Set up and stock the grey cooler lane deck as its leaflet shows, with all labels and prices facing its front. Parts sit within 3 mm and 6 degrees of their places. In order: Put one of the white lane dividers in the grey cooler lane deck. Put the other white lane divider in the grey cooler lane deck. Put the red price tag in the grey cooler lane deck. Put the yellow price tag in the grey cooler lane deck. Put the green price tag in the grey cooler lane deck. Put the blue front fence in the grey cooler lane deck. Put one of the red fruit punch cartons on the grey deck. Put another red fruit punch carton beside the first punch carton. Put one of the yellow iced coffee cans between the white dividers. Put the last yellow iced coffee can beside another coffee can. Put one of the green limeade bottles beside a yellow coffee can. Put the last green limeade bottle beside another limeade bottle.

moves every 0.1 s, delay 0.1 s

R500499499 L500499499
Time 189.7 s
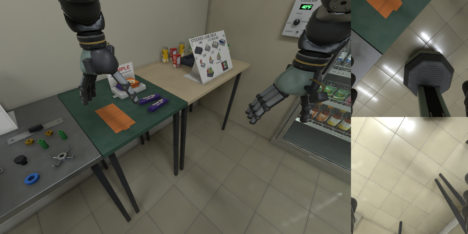C540 R574568332500600500401500511126t500425645i523574647m500574647r477574647e606492264 L450561347500600500599500490126t500576645i523426647m500426647r477426647e409487283 E506540

R500498499 L500498499
R500496499e499496502 L500496499e501497502
R499492499e499492502 L500492498e501492502
R499487498e499488502 L500488498e501488502
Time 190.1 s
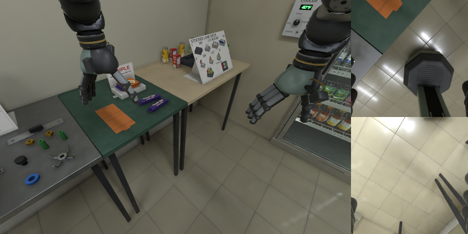C540 R574568332500600500401500511126t500425645i523574647m500574647r477574647e606493264 L450561347500600500599500490126t500576645i523426647m500426647r477426647e409488283 E506540

R500484498e499485502 L499484499e501485502
R500481499e499482502 L499480499e501482502
R500477499e498480502 L500477499e502480501
R500474499e497478501 L500475499e504478500
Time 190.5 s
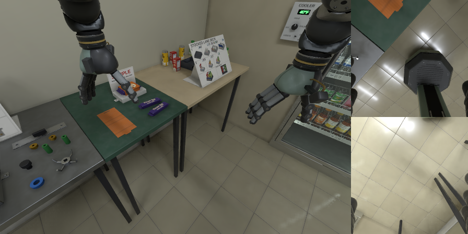C540 R574568332500600500401500511126t500425645i523574647m500574647r477574647e606492264 L450560347500600500599500490126t500576645i523426647m500426647r477426647e409487283 E506540

R500474499e497478501 L500474499e504478500
R500478499e498479502 L500477498e502480502
R499480499e499480502 L500480498e501480502
R499478499e499479502 L500479499e502479502
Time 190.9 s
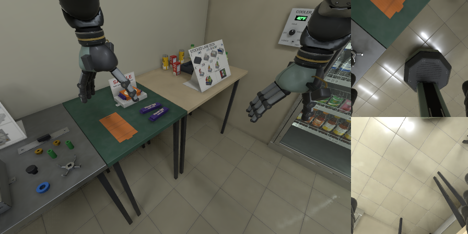C540 R574566332500600500401500511126t500425645i523574647m500574647r477574647e605492264 L450559347500600500599500490126t500576645i523426647m500426647r477426647e410486282 E506540

R500478499e499479502 L499478499e502479502
R500478498e499479502 L499478499e502479502
R500478498e499480502 L500478499e502480502
R500479499e499480502 L500479499e502480502
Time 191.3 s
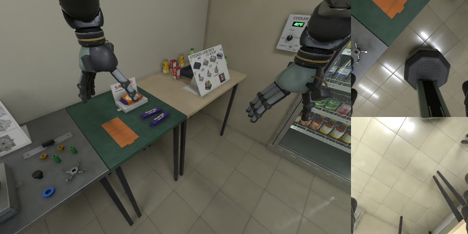C540 R574566332500600500401500511126t500425645i523574647m500574647r477574647e605492264 L450559347500600500599500490126t500576645i523426647m500426647r477426647e410486282 E506540

R500479499e498480502 L500479498e502480502
R499480499e498480502 L500480498e501481502
R499480499e499481502 L500480499e501481502
R500480498e500481502 L500480499e501481502
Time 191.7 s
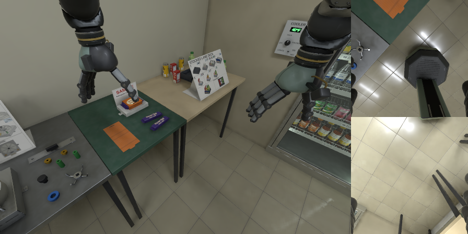C540 R574566332500600500401500511126t500425645i523574647m500574647r477574647e605492264 L450559347500600500599500490126t500576645i523426647m500426647r477426647e410486282 E506540

R500479498e499480502 L500479499e502480502
R500478499e499480502 L500479499e502480502
R500480499e499481503 L499480498e501481502
R500479499e499480502 L499479498e501480502
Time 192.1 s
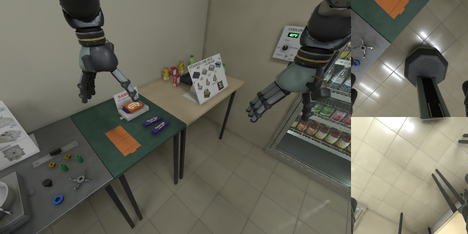C540 R574566332500600500401500511126t500425645i523574647m500574647r477574647e605492264 L450559347500600500599500490126t500576645i523426647m500426647r477426647e410486282 E506540

R500478498e498479502 L500478499e502480502
R499480498e499480502 L500480499e502480502
R499480499e499481503 L500480498e502480502
R500479499e499480503 L500479498e502480502
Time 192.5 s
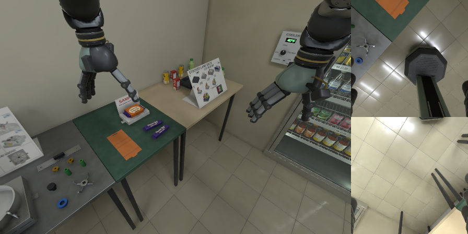C540 R574567332500600500401500511126t500425645i523574647m500574647r477574647e606493264 L450559347500600500599500490126t500576645i523426647m500426647r477426647e410488282 E506540

R500478499e498479502 L500478499e502480502
R500479498e499480502 L500479499e502480502
R500479498e499480502 L499479498e502480502
R500478498e498479502 L499478498e502480502
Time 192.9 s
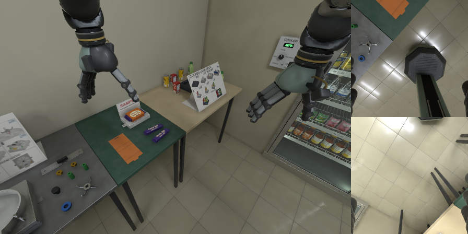C540 R574566332500600500401500511126t500425645i523574647m500574647r477574647e606493264 L450559347500600500599500490126t500576645i523426647m500426647r477426647e410488282 E506540

R499479499e498480502 L500479499e502480502
R499480499e499480503 L500480499e502480503
R500481499e499481503 L500480498e501480503
R500481499e500481503 L500482498e500481503
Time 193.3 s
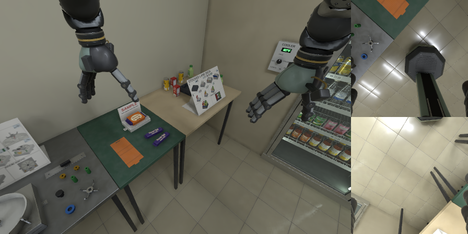C540 R574567332500600500401500511126t500425645i523574647m500574647r477574647e605493264 L450559347500600500599500490126t500576645i523426647m500426647r477426647e410488282 E506540

R500484498e501483503 L500485499e499483504
R500488498e500487503 L500488499e500487503
R500493499e499493503 L500493498e502493502
hold
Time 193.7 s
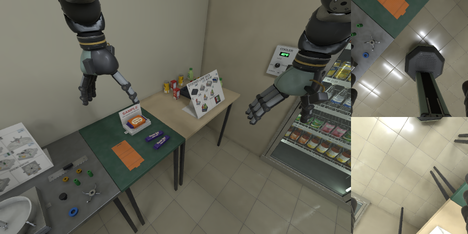C540 R574568332500600500401500511126t500425645i523574647m500574647r477574647e606493264 L450561346500600500599500490126t500576645i523426647m500426647r477426647e409487283 E506540

L500498499
hold
R499498498
hold
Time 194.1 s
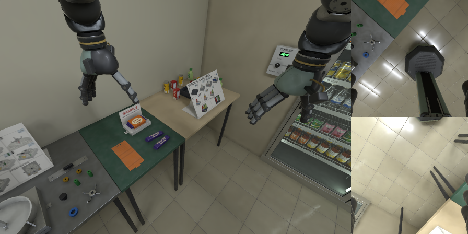C540 R574568332500600500401500511126t500425645i523574647m500574647r477574647e606493264 L450561347500600500599500490126t500576645i523426647m500426647r477426647e409487283 E506540

hold
B501499501
B503496503
L500499499 B506492506
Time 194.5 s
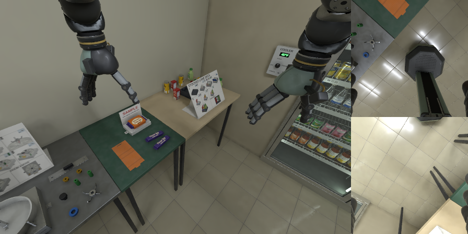C540 R574568332500600500401500511126t500425645i523574647m500574647r477574647e607492264 L450561347500600500599500490126t500576645i523426647m500426647r477426647e410487283 E506540

B509489509
B512486511
B514483513
B517480515
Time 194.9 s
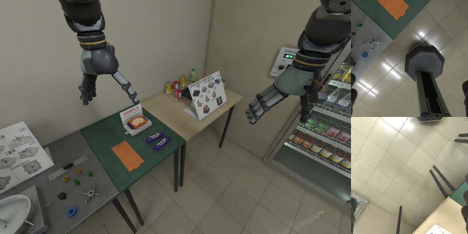C540 R574568332500600500401500511126t500425645i523574647m500574647r477574647e606492265 L450561347500600500599500490126t500576645i523426647m500426647r477426647e410487283 E506540

B519477518
B522475521
B524472523
B526469524
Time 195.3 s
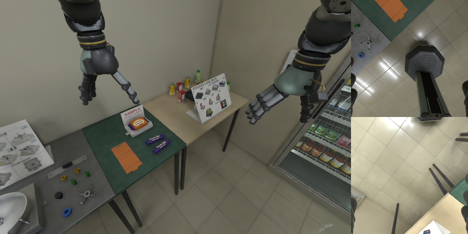C539 R574568332500600500401500511126t500425645i523574647m500574647r477574647e606492265 L450561347500600500599500490126t500576645i523426647m500426647r477426647e409487283 E506540

B528467526
B530464529
B533462531
B535459533
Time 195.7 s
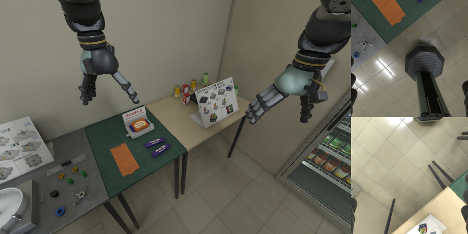C539 R574568332500600500401500511126t500425645i523574647m500574647r477574647e606492265 L450561347500600500599500490126t500576645i523426647m500426647r477426647e409487283 E506540

B536458533
B539455536
B541454538
B542452539
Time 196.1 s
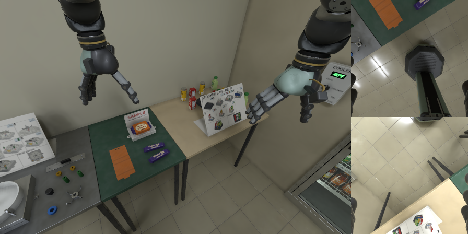C540 R574568332500600500401500511126t500425645i523574647m500574647r477574647e606492265 L450561347500600500599500490126t500576645i523426647m500426647r477426647e409487283 E506540

B543450540
B544449541
B545448542
B547447543
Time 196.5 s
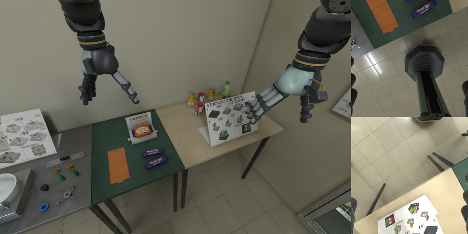C540 R574568332500600500401500511126t500425645i523574647m500574647r477574647e603492261 L450561347500600500599500490126t500576645i523426647m500426647r477426647e407487282 E506540

B548446543
B549445544
B548445545
B549445546
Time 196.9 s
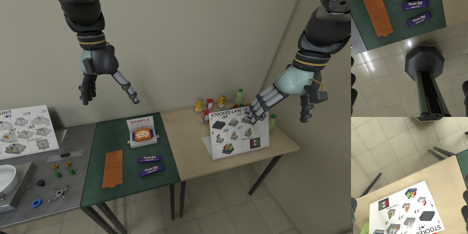C540 R574568332500600500401500511126t500425645i523574647m500574647r477574647e606492264 L450561347500600500599500490126t500576645i523426647m500426647r477426647e409487283 E506540

B549445545
B550444545
B548444545
B548444545
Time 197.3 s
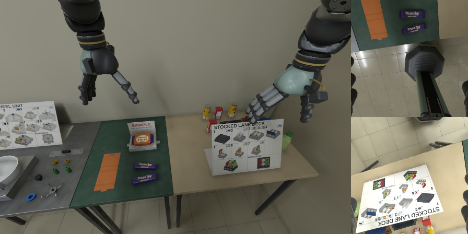C540 R574568332500600500401500511126t500425645i523574647m500574647r477574647e606492264 L450561347500600500599500490126t500576645i523426647m500426647r477426647e409487283 E506540

B548445544
B549445545
B547447543
B547447543
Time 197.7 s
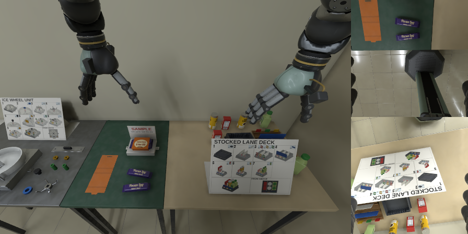C540 R574568332500600500401500511126t500425645i523574647m500574647r477574647e606492265 L450561347500600500599500490126t500576645i523426647m500426647r477426647e409487283 E506540

B545449542
B544450541
B543451540
B541452538
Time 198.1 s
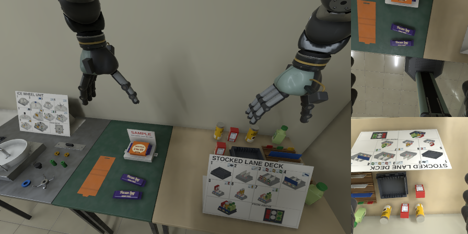C540 R574568332500600500401500511126t500425645i523574647m500574647r477574647e606492264 L450561346500600500599500490126t500576645i523426647m500426647r477426647e408487282 E506540

B540453537
B538456535
B537458534
B535460533
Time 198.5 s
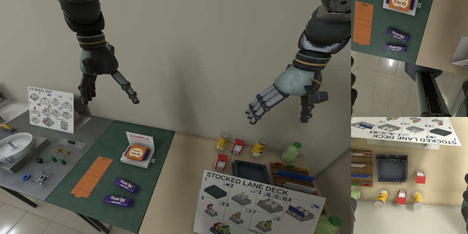C540 R574568332500600500401500511126t500425645i523574647m500574647r477574647e603492261 L450561346500600500599500490126t500576645i523426647m500426647r477426647e406487282 E506540

B532463530
B530465528
B528467526
B525470524
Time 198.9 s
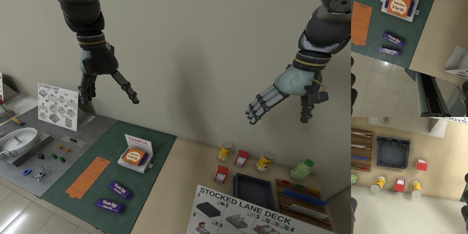C540 R574568332500600500401500511126t500425645i523574647m500574647r477574647e604492261 L450561346500600500599500490126t500576645i523426647m500426647r477426647e407487282 E506540

B523473522
B521475520
B519478518
B516481515
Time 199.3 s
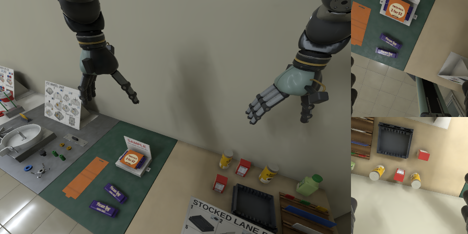C540 R574568332500600500401500511126t500425645i523574647m500574647r477574647e606492264 L450561346500600500599500490126t500576645i523426647m500426647r477426647e408487282 E506540

B513484513
B511487510
B508490508
B505493505
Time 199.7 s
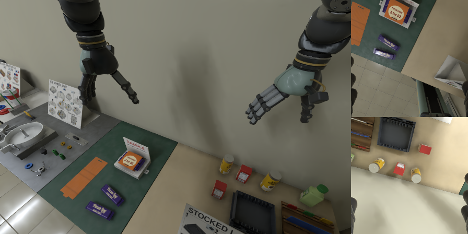C540 R574568332500600500401500511126t500425645i523574647m500574647r477574647e606492263 L450561346500600500599500490126t500576645i523426647m500426647r477426647e408487282 E506540

B503496503
hold
hold
hold
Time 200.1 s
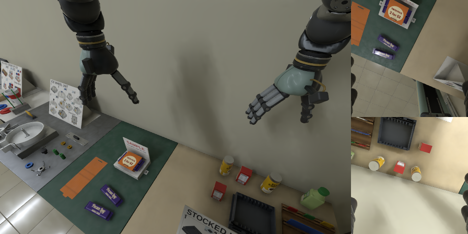C540 R574568332500600500401500511126t500425645i523574647m500574647r477574647e606492264 L450561346500600500599500490126t500576645i523426647m500426647r477426647e409487282 E506540

E492501
E470504
E437509
E404514
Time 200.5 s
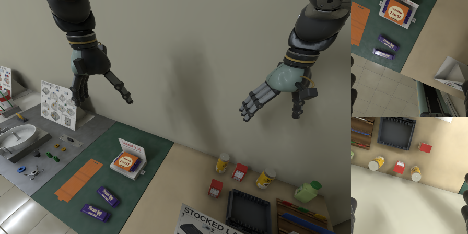C540 R562568340500600500400500500126t500425645i523574647m500574647r477574647e602492276 L438561340500600500600500501126t500576645i523426647m500426647r477426647e404487272 E500541

E380517
E369519
E374518
E394515
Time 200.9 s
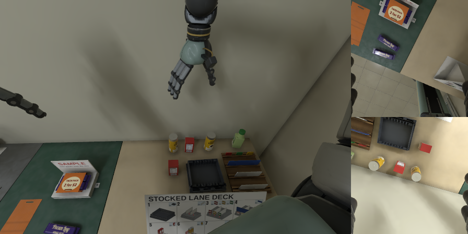C545 R497566357500600500414500448126t500425645i523574647m500574647r477574647e563491322 L389559294500600500585500552126t500576645i523426647m500426647r477426647e395485218 E469545

E427511
hold
hold
hold
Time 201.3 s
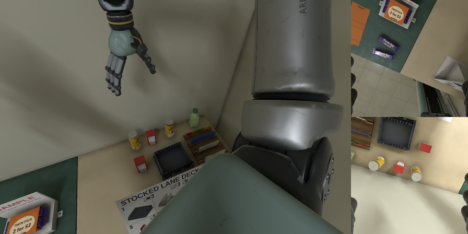C547 R466565353500600500430500429126t500425645i523574647m500574647r477574647e539490335 L377558265500600500570500571126t500576645i523426647m500426647r477426647e401484193 E455547

hold
hold
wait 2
R506506500500498500500t500503500i500497500m500497500r500497500e503500500 L500502500500492500500
R513515501500495500500t500507500i500493500m500493500r500493500e510501501 L498505502500483500500
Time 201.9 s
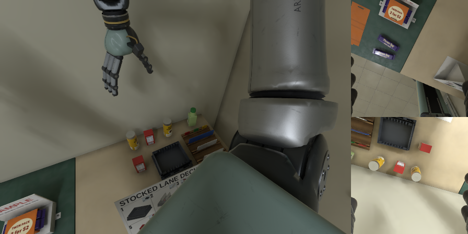C547 R466567353500600500431500428126t500425645i523573647m500573647r477573647e539490336 L377559265500600500566500575126t500576645i523426647m500426647r477426647e401485193 E454547

R521526502500492501500t500510500i500490500m500490500r500490500e519508507 L497508505500472500500
R528536504499489501500t500511500i500490500m500490500r500490500 L495511507500461500500e493507511
R534543506499487501500t500509499i500490499m500490499r500490499 L494514509500454500500e494506513
R538548506499485501500t500507500i500490500m500490500r500490500 L494514510500450501500
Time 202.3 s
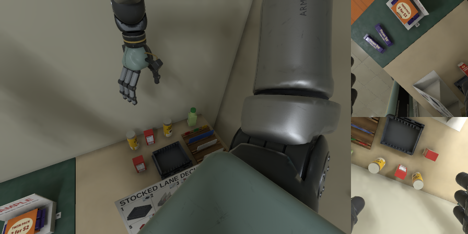C547 R475579355500600499441499419108t500436646i523562647m500562647r477562647e547493339 L374563267500600500526500597126t500576645i523426647m500426647r477426647e399487195 E454547

R539549506499485501500t500506500i500489500m500489500r500489500 L494514509500452501500e490510513
R537548505499485501500t500506500i500489500m500489500r500489500 L494512507500459500500e496506512
R537549504499485500500t500507500i500489500m500489500r500489500 L495508504500469500500e497504510
R538548505499485500500t500508499i500489500m500489500r500489500 L498505502500480500500e496505506
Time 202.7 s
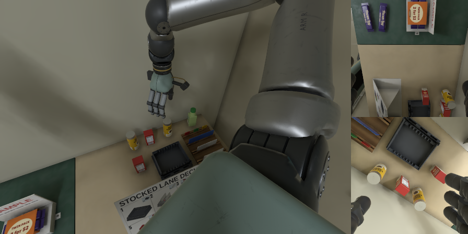C547 R493604358499600497464496407085t500444646i523547647m500547647r477547647e564509346 L371569272500600500456500590126t500576645i523426647m500426647r477426647e395491200 E454547

R537548505500485500500t500509499i500489500m500489500r500489500 L499502500501490500500
R537549505500485500500t500509500i500488500m500488500r500488500
R538549505499485500500t500510500i500488500m500488500r500488500
R538548505499485500500t500510500i500488500m500488500r500488500
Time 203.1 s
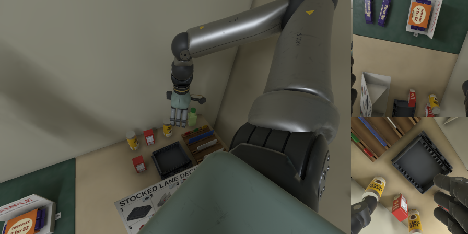C547 R509626361500600494487494401063t500453645i523534647m500534647r477534647e575524348 L371570272500600500448500586126t500576645i523426647m500426647r477426647e394491200 E454547

R537548505500485500500t500510500i500488500m500488500r500488500e522535500
R537548505500485500500t500510500i500489500m500489500r500489500
R538549505499485500500t500511500i500494500m500494500r500494500 L500500498
R537548505499485500500t500512500i500495500m500495500r500495500
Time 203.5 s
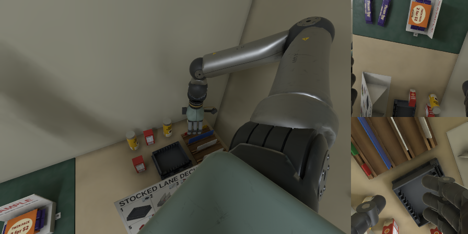C547 R525649364500600492510492401039t500464645i523521647m500521647r477521647e585539347 L371570272500600500448500586126t500576645i523426647m500426647r477426647e394492200 E454547

R538548505500485499500t500512500
R537546505500485499500i500499500m500499500r500499500
R534542504500486500500t500508498i500495499m500495499r500495499
R529537503500488500500t500502500i500500499m500500499r500500499
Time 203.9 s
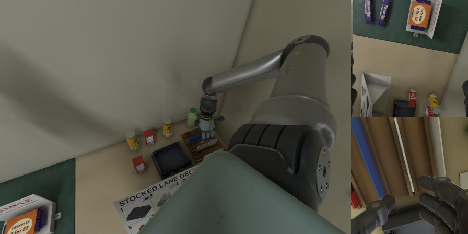C547 R541670367503600491532491406025t500475645i523519647m500519647r477519647e587547347 L370570272500600500448500586126t500576645i523426647m500426647r477426647e394492200 E454547

R521526502500491500500t500503500
R513515501500494500500t500507498i500498499m500498499r500498499
R506506500t500516494i500492498m500492498r500492498
Rt500501501i500501501m500501501r500501501
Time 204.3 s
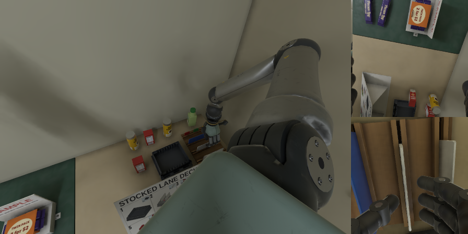C547 R548679368504599491541490409016t500482643i523516645m500516645r477516645e584548348 L370570272500600500448500586126t500576645i523426647m500426647r477426647e394492200 E454547

R500498498501500500500t500497502
hold
hold
hold
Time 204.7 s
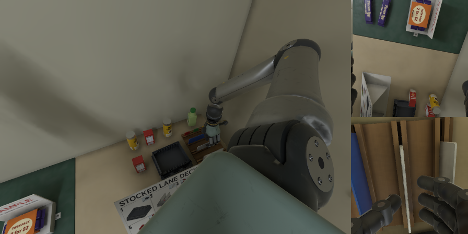C547 R548679368504600491541491409021t500480645i523519647m500519647r477519647e584548348 L370570272500600500448500586126t500576645i523426647m500426647r477426647e394492200 E454547

R500499499
hold
L500499497
hold
hold
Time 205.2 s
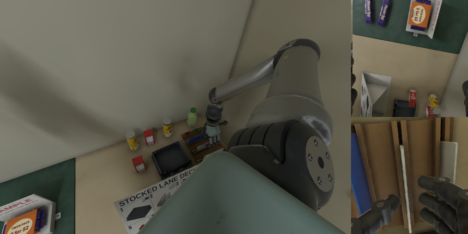C547 R547679368504600491541490409021t500480645i523519647m500519647r477519647e584548348 L370570272500600500448500586126t500576645i523426647m500426647r477426647e394491200 E454547

hold
hold
R499503498t500504500i500496500m500496500r500496500 L500500498
R496507498t500505500i500495500m500495500r500495500
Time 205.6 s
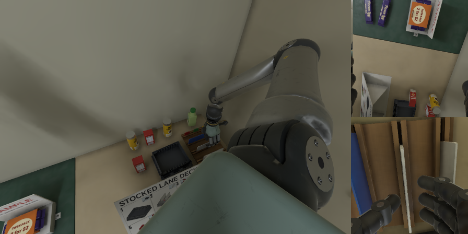C547 R547680368504600491541491409020t500480645i523518647m500518647r477518647e583548349 L370570272500600500448500586126t500576645i523426647m500426647r477426647e394492200 E454547

R497509498t500505500i500495500m500495500r500495500
R499509498t500505500i500494500m500494500r500494500
R500505499500500500500t500505500i500495500m500495500r500495500
R500501499t500505500i500494500m500494500r500494500
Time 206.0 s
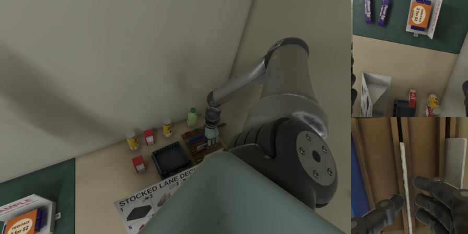C547 R546683368504600491541490409008t500486645i523512647m500512647r477512647e579548352 L370570272500600500448500586126t500576645i523426647m500426647r477426647e394492200 E454547

Rt500505500i500494500m500494500r500494500 L501499497
Rt500505500i500494500m500494500r500494500
Rt500501499i500499499m500499499r500499499
Rt500506497i500498498m500498498r500498498
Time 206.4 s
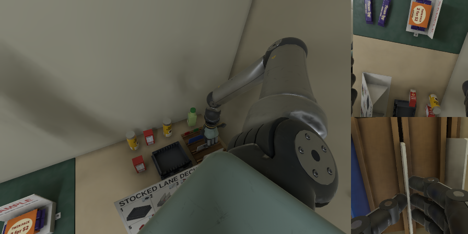C547 R546684368504600491541490409001t500488646i523507647m500507647r477507647e578548352 L370570272500600500448500586126t500576645i523426647m500426647r477426647e394492200 E454547

Rt500511494i500496497m500496497r500496497
Rt500513493i500494497m500494497r500494497
Rt500512495
Rr500494498
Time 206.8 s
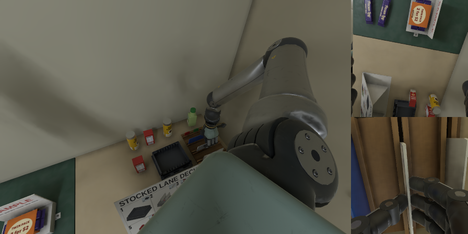C547 R546684368504600491541490409000t500490644i523507646m500507646r477507646e578548352 L370570272500600500448500586126t500576645i523426647m500426647r477426647e394492200 E454547

Ri500494498m500494498
hold
R501498498
R501497498
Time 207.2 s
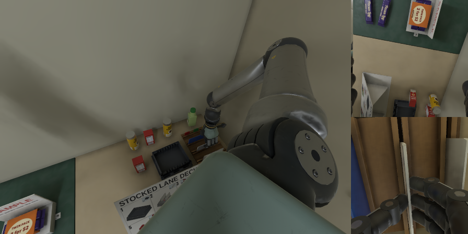C547 R546684367504600491541490409000t500490644i523507646m500507646r477507646e579548352 L370570272500600500448500586126t500576645i523426647m500426647r477426647e394492200 E454547

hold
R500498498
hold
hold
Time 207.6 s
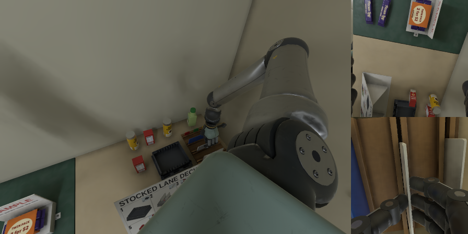C547 R546683367504600491541490409000t500491644i523507647m500507647r477507647e579548352 L370570272500600500448500586126t500576645i523426647m500426647r477426647e394492200 E454547

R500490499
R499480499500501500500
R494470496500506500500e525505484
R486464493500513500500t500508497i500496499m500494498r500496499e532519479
